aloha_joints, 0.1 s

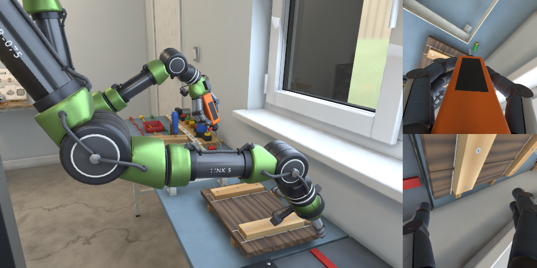R joints -4 21 64 2 -51 -96, 698 -81 99, 33 68 -65, -48 72 51, 126, tips 0 -76 146, 12 75 147, -12 74 147. L joints 6 -3 123 -16 -69 -142, 543 281 252, 33 -10 -94, 74 65 19, 35, tips 0 26 144, 12 -26 146, -12 -26 146. Torso joints 702. Base. Camera 344 -666 511, 16 94 -31, 99 -17 0
[0.110, -0.046, 2.147, -0.276, -1.202, -2.472, 0.28, 0.000, 0.026, 0.144, 0.012, -0.026, 0.146, -0.012, -0.026, 0.146, -0.073, 0.374, 1.112, 0.028, -0.887, -1.677, 1.00, 0.000, -0.076, 0.146, 0.012, 0.075, 0.147, -0.012, 0.074, 0.147, 0.702, 0.000, 0.000, 0.000]

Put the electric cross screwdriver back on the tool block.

[0.284, -0.067, 2.212, -0.199, -1.358, -2.592, 0.16, 0.000, -0.008, 0.128, 0.012, 0.003, 0.136, -0.012, 0.002, 0.136, -0.074, 0.373, 1.112, 0.026, -0.887, -1.675, 1.00, 0.000, -0.076, 0.145, 0.012, 0.075, 0.146, -0.012, 0.074, 0.146, 0.702, 0.000, 0.000, 0.000]
